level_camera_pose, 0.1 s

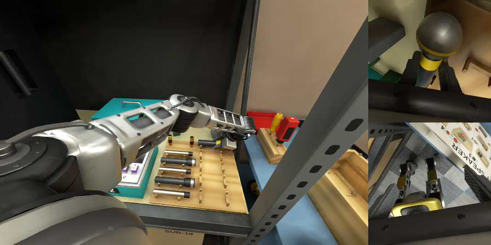R 276 178 -17, 0 100 0, 73 0 -68, 110. L 158 492 509, -36 84 41, -10 41 -91, 30. Base. Head 43 35. Camera 1345, 0 58 81, 100 0 0
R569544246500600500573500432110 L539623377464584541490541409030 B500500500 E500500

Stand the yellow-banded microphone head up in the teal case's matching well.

L539620377464584542491541409020
